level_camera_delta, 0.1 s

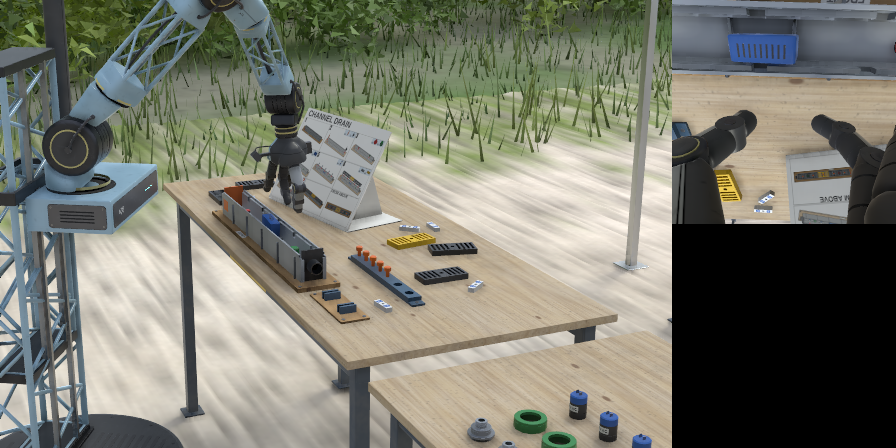R -119 811 2828, 7 100 1, -36 1 93, 60, tips 0 -42 176, 30 122 159, 0 41 179, -30 124 157. Base. Camera 925, 0 30 96, 100 0 0

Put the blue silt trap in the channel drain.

R485499486506499497522t500487500i500504496m500512500r500500500 B500500500
